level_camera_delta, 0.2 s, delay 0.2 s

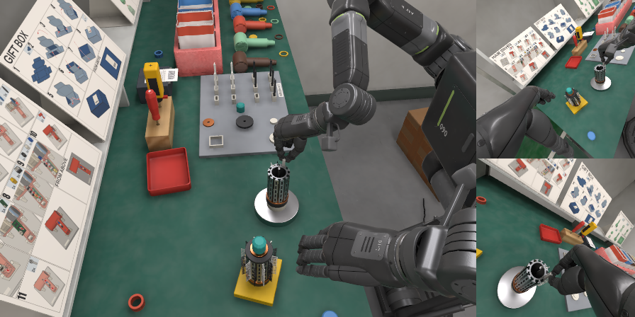R 91 664 607, -10 99 3, -93 -10 36, 0, tips 15 39 124, 16 52 126, 6 45 63, -10 43 56, -22 42 51. L 144 506 251, 8 98 16, 89 0 -45, 96, tips 15 12 123, 21 -106 124, 4 -106 125, -13 -107 122, -28 -104 102. Base. Camera 840, -3 74 67, 100 3 0

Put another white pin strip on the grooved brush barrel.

R494510503499467500500t502514495i502486495m500499501r500500500l500500500 L500500500 B500500500
